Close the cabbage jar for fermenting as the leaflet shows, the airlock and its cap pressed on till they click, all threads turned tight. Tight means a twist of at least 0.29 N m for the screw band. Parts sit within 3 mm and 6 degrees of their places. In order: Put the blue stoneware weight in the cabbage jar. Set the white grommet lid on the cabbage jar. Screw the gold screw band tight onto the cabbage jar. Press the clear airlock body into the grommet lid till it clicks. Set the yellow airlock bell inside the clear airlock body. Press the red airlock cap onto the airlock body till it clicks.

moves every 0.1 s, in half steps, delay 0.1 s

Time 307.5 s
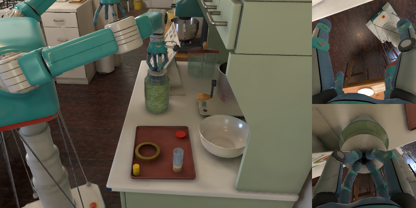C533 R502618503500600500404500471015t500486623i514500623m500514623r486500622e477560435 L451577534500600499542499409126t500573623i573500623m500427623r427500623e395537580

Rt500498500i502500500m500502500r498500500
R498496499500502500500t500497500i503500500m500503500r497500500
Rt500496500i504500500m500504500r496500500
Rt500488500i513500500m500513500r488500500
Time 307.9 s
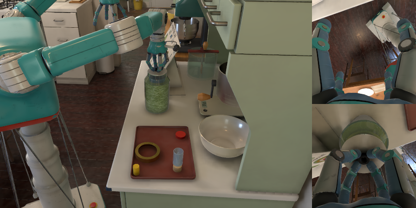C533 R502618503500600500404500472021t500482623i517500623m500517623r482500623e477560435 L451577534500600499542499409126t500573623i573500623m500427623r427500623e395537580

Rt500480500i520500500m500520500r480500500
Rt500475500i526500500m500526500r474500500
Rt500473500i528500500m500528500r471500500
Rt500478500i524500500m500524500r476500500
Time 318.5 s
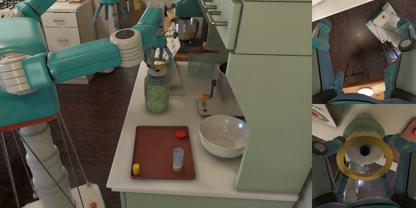C533 R502611504500600500465500406084t500452623i549500623m500550623r452500623e478570436 L451577534500600499542499409126t500573623i573500623m500427623r427500623e395537579

R500512500500520500500
R500526500500536500500
R498532499500526500500
R498532499
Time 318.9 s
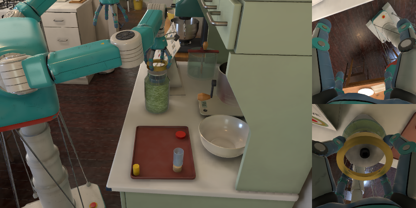C533 R502614504500600500453500412084t500452623i549500623m500550623r452500623e479572436 L451577534500600499542499409126t500573623i573500623m500427623r427500623e395537579

R498526499
R498522499
R498512499
hold
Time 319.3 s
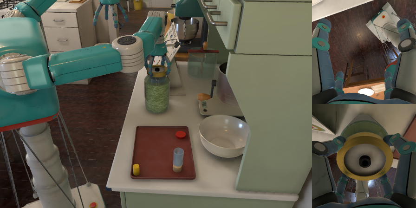C533 R502620504500600500449500414084t500453623i549500623m500550623r452500623e479575435 L451577534500600499542499409126t500573623i573500623m500427623r427500623e395537579

hold
R500506500500506500500
R498506499501538498500
R498508499501574498500
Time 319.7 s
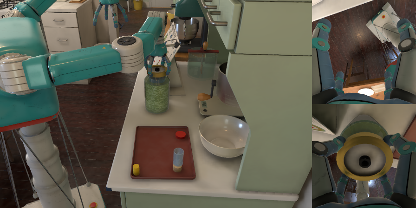C533 R502620504500600500445500417084t500452623i549500623m500550623r452500623e479575435 L451577534500600499542499409126t500573623i573500623m500427623r427500623e395537579

R500508500500590500500
R498508499500592500500i452499484r547499483
R497508500500592500500
R497510500500592500500i452499484r547499483
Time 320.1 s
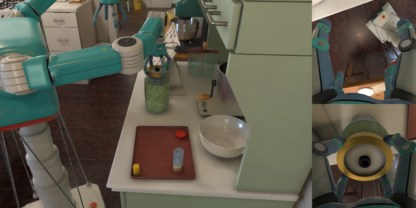C533 R502621503500600500408500460084t500452623i549500623m500550623r452500623e479576435 L451577534500600499542499409126t500573623i573500623m500427623r427500623e395537579

R498510499501592498500i452499484r547499483
R497510500501592498500i452499484r547499483
R497510500500592500500i452499484r547499483
R497510500500590500500i452499484r547499483
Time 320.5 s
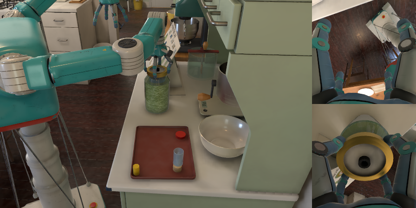C533 R502621503500600501404500528084t500452623i549500623m500549623r452500623e480577435 L451577534500600499542499409126t500573623i573500623m500427623r427500623e395537579

R497510500501592498500i452499484r547499483
R499510502501592498500i452499484m501453484r547499483
R499510502500592500500i452498484m501453484r547499483
R500510500500592500500i452498484m501453484r547498483
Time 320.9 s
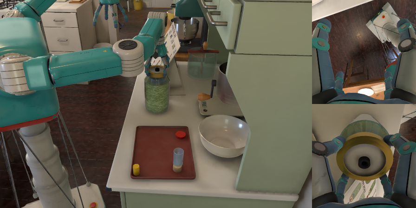C533 R502621503500600501444499583084t500452623i550500623m500549623r452500623e480578435 L451577534500600499542499409126t500573623i573500623m500427623r427500623e395537579

R500510500501590498500i452498484m501453484r547498483
R499510502500592497500i452498484m501453484r547498483
R500510500500594500500i452498484m501453484r547498483
R500510500501594498500i452498484m501453484r547498483
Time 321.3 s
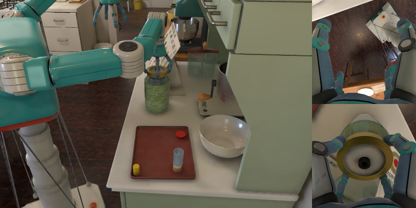C533 R502621503500600500509500600084t500452623i549500623m500549623r452500623e480579435 L451577534500600499542499409126t500573623i573500623m500427623r427500623e395537579

R500510500500592497500i452498484m501453484r547498483
R502510501500592500500i452498484m501453484r547498483
R500510500500592500500i452498484m501453484r547498483
R500510500501592498500i452498484r547498483
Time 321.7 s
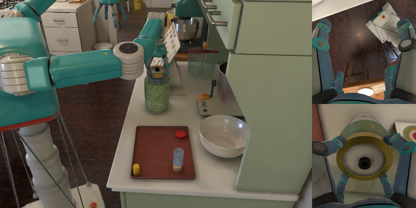C533 R502621503499600501577500564084t500452623i549500623m500549623r452500623e480581435 L451577534500600499542499409126t500573623i573500623m500427623r427500623e395537579

R503512500501592498500i452498484m501453484r547498483
R501512498500592500500i452498484m501453484r547498483
R501510498498592499500i452498484m501453484r547498483
R503510500498594499500i452498484m501452484r547498483
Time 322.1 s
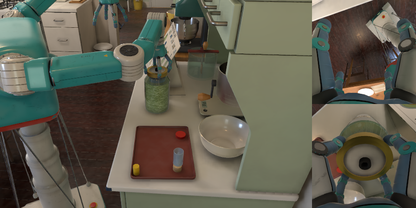C533 R502621503500600501600500509084t500452623i549500623m500550623r452500623e480582435 L451577534500600499542499409126t500573623i573500623m500427623r427500623e395537579

R501510498501594498500i452498484m501453484r547498483
R502510497501592498500i453498484m501453484r547498483
R502510497500592500500i452498484m501452484r547498483
R502510497498592499500i452498484m501453484r547498483
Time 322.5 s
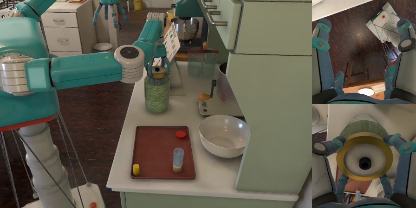C533 R502622503500600501577501436084t500452623i549500623m500549623r452500623e479584435 L451577534500600499542499409126t500573623i573500623m500427623r427500623e395537579

R502512497500592497500i452498484m501453484r547498483
R502510497501590498500i452498484m501453484r547498483
R502510497500562500500i452498484m501453484r547498483
Ri452498484m501453484r547498483
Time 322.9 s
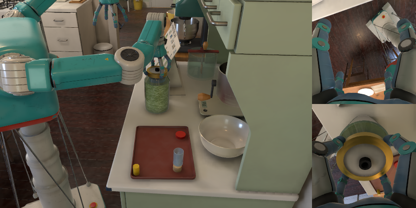C533 R502622503500600501522501402084t500452623i549500623m500549623r452500623e479586436 L451577534500600499542499409126t500573623i573500623m500427623r427500623e395537579

R501510496498506499500i453498484m501452484r547498483
Ri452498484m501452484r547498483
Ri452498484m501453484r547498483
Rt500528494i458498489m501458489r541498488
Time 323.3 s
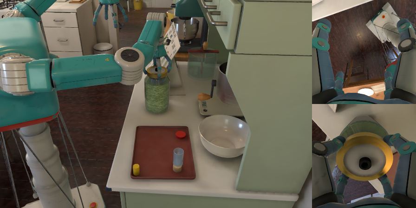C533 R502622503500600501517501401084t500452623i549500623m500550623r452500623e479586436 L451577534500600499542499409126t500573623i573500623m500427623r427500623e395537579

R502504497t500512499i481499498m500481498r519499498
R502498497498498499500t500499500i501500500m500500501r500500501
R501496498498496499500t500498500i502500500m500502500r498500500
R501498498501496498500t500497500i503500500m500503500r498500500
R500498497501492498500t500497500i503500500m500503500r497500500
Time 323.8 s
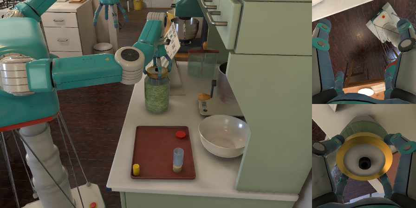C533 R502622503501600500519500402090t500449623i552500623m500553623r448500623e479586436 L451577534500600499542499409126t500573623i573500623m500427623r427500623e395537579

R500498497500486500500t500494500i505500500m500505500r495500500
R498496499498456499500t500496500i503500500m500502500
R498496499498422499500r498500500e501490498
R498496499497404500500
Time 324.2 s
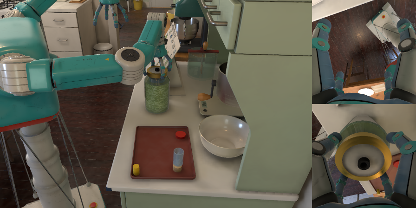C533 R502622503501600500550500414098t500444623i555500623m500555623r444500623e479585436 L451577534500600499542499409126t500573623i573500623m500427623r427500623e395537579

R498496499499400502500
R497498500499398502500
R498498499498396499500
R498498499498398499500
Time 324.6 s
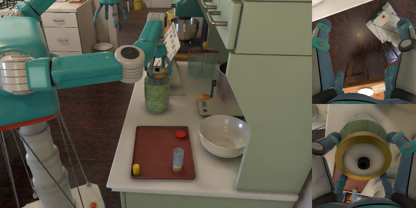C533 R502622503501600500596499473098t500444623i555500623m500555623r444500623e479584435 L451577534500600499542499409126t500573623i573500623m500427623r427500623e395537580

R498496499499398502500e501490498
R497496500499398502500
R497498500497398500500
R498498499497398500500
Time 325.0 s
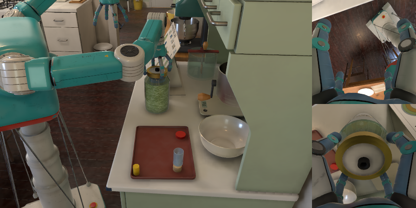C533 R502622503501600500587499549098t500444623i555500623m500555623r444500623e479582435 L451577534500600499542499409126t500573623i573500623m500427623r427500623e395537580

R498496499500398500500
R498496499500400500500
R498498499497402500500
R498498499498434499500e501490498
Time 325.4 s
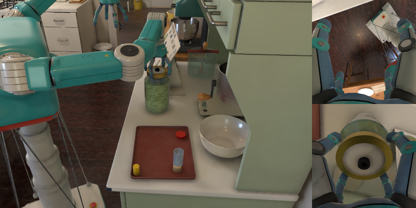C533 R502622503501600500538499592098t500444623i555500623m500555623r444500623e480582435 L451577534500600499542499409126t500573623i573500623m500427623r427500623e395537580

R498496499500474500500
hold
R497496500500500500500
R497498500
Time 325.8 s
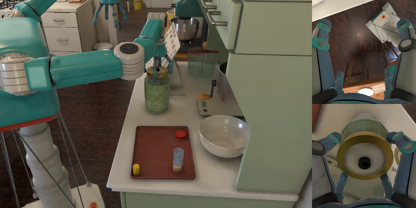C533 R502621503501600500518500598098t500444623i555500623m500555623r444500623e480581435 L451577534500600499542499409126t500573623i573500623m500427623r427500623e395537579

hold
hold
R497498498
hold
R498498499
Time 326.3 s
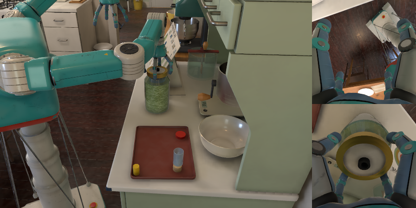C533 R502622503501600500518500598098t500444623i555500623m500555623r444500623e480581435 L451577534500600499542499409126t500573623i573500623m500427623r427500623e395537579

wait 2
R497498500t500507500i495500500m500495500r506500500
R496498502499500502500
Ri495500500m500495500
Rt500498500i495500500m500495500r506500500
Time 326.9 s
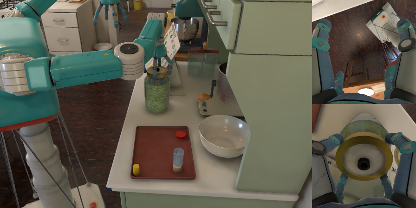C533 R502622503500600500518500598090t500449623i552500623m500552623r448500623e480581435 L451577534500600499542499409126t500573623i573500623m500427623r427500623e395537579

R498496499i499500500m500495500r501500500
Rt500511500i482500499m500483499r518500499
Rt500525497i464500492m500464492r537500492
Rt500535492i451500482m500451482r550500482
hold
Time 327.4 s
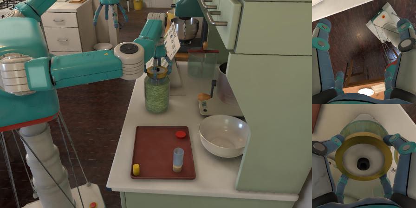C533 R502622503500600500518500598084t500450623i549500623m500548623r451500623e479581435 L451577534500600499542499409126t500573623i573500623m500427623r427500623e395537579

hold
Ri452500483
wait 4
R497494498
hold
hold
hold
R498496499500520500500
R498502499501558498500
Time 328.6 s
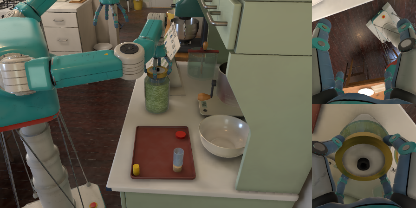C533 R502622503500600500524500597084t500451623i549500623m500548623r451500623e480581435 L451577534500600499542499409126t500573623i573500623m500427623r427500623e395537579

R497508498501584498500
R497512498502592501500
R498512499500594500500
R498512499500594500500
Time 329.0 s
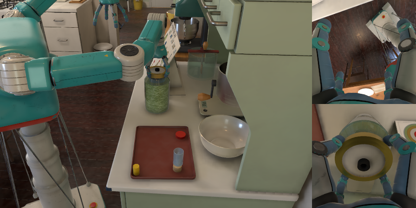C533 R502622503500600500574500568084t500451623i549500623m500548623r451500623e480582435 L451577534500600499542499409126t500573623i573500623m500427623r427500623e395537579

R498512499500594500500
R497510500500594500500i452501483r548501483
R497512500501594498500
R497512500501594498500i452501483r548501483
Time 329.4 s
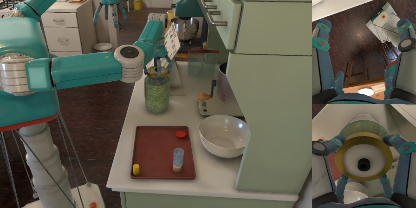C533 R502623503499600500600501494084t500451623i549500623m500548623r451500623e479584436 L451577534500600499542499409126t500573623i573500623m500427623r427500623e395537579

R497512500500594500500i452501483r548501483
R497510500500594500500i452501483r548501483
R497510500500592500500i452502483r548502483
R497512500500580500500i452502483r548502483
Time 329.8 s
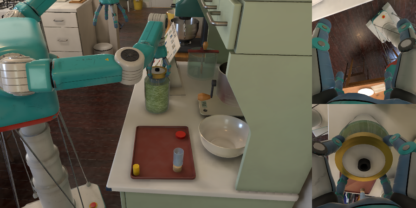C533 R502623503498600500572501431084t500451623i549500623m500548623r451500623e479586436 L451577534500600499542499409126t500573623i573500623m500427623r427500623e395537579

R497512500498562499500i452502483r548502483
R499512502498544499500i452502483r548502483
R499512502500530500500i452502483r548502483
R499512502500518500500i452502483r548502483
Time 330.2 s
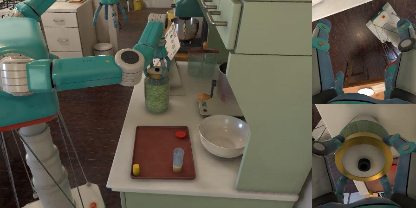C533 R502623503498600500545501411084t500451623i549500623m500548623r451500623e479587437 L451577534500600499542499409126t500573623i573500623m500427623r427500623e395537579

R499512502500512500500i452502483r548502483
R497512500498508499500i452502483r548502483
Ri452502483r548502483
Ri452502483r548502483
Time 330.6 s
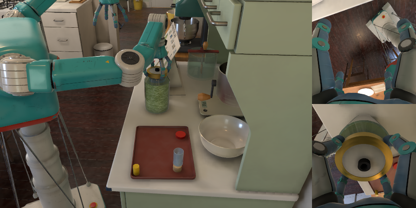C533 R502623503499600501539501408084t500451623i549500623m500548623r451500623e479588436 L451577534500600499542499409126t500573623i573500623m500427623r427500623e395537579

Ri452502483r548502483
Rt500526496i460502489m500460489r540502489
R500510500t500510500i484501499m500484499r516501499
R500506500t500499500i501500500m500501500r499500500
R500504500t500498500i502500500m500502500r498500500
R500500500t500497500i503500500m500503500r498500500e501490496
R498496499500502500500t500497500i504500500m500503500r497500500e502486497
R498490499t500495500i505500500m500506500r495500500e501488498
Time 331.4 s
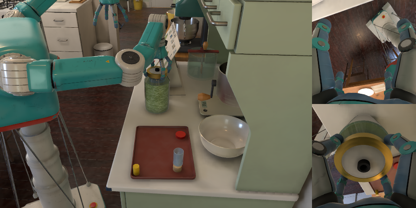C533 R502623503498600500538501407091t500447623i552500623m500551623r447500623e479586436 L451577534500600499542499409126t500573623i573500623m500427623r427500623e395537579

R498486499m500505500e501486498
R498478499t500498500m500503500
R498470499r499500500
R498466499e501466498
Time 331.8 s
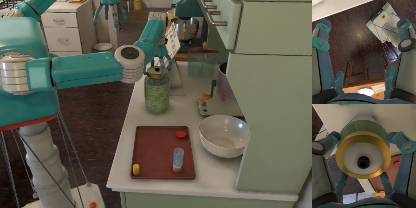C533 R502620503498600500537501407099t500443623i556500623m500556623r443500623e479583436 L451577534500600499542499409126t500573623i573500623m500427623r427500623e395537580

R497478500 Le498498499
hold
R498496499
hold
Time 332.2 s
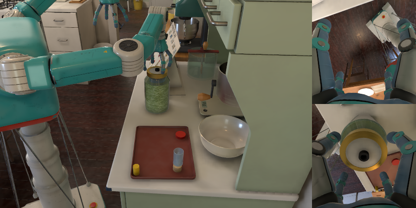C533 R502616503499600501538501407099t500443623i556500623m500556623r443500623e479578436 L451577534500600499542499409126t500573623i573500623m500427623r427500623e395536579

hold
hold
R499480492t500509500i492500500m500493500r508500500
R501466481t500513500i487500500m500488500r513500500
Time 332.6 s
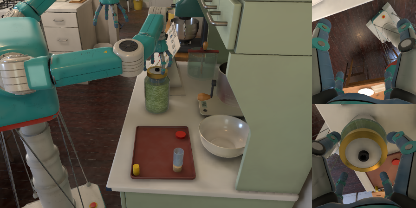C533 R502616503498600500538501407099t500444623i556500623m500556623r444500623e479579436 L451577534500600499542499409126t500573623i573500623m500427623r427500623e395536579

R505474450500498500500i487500500m500488500r513500500e511480452
R510492422t500506500i488500500m500488500r512500500e517480419
R516506404500498500500t500503500i488500500m500488500r512500500e514486403
R515516398500496500500t500503500i488500500m500488500r512500500
